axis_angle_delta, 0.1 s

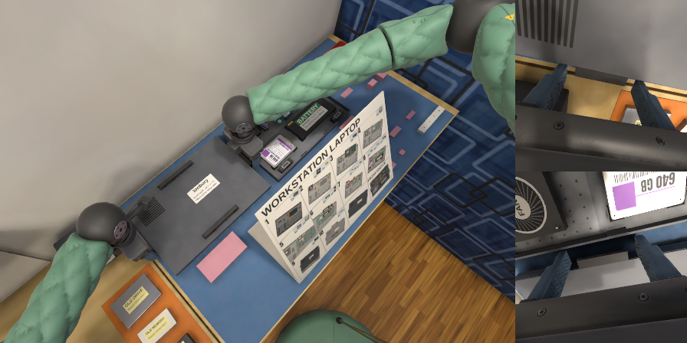R 729 -259 29, 0 1 -100, -100 1 0, 80. L 733 116 33, 0 0 -100, -100 1 0, 80. Base. Camera 401 -6 793, 31 -29 -90, -71 -70 -2

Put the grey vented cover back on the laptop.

left position: 0.1 0.0 -0.3; rotation: -0.06 -1.00 0.01 0.1
base: 0.0 0.0 0.0
